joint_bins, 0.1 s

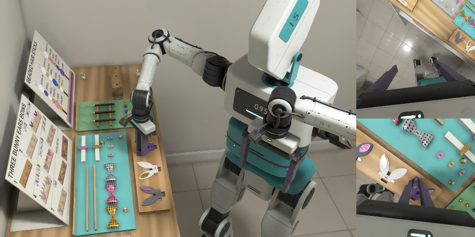R joints 102 102 -121 131 -105 77 45, 264 -415 36, 0 0 -100, -24 -97 0, 25. L joints 134 37 -98 108 129 -97 72, 347 136 358, 0 0 -100, 0 -100 0, 128. Torso joints 363. Base. Camera 1140 437 1235, -60 -47 -65, -64 77 4

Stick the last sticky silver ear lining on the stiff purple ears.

128 133 129 127 132 125 121 49 128 128 128 128 128 128 128 255 128 128 128 128
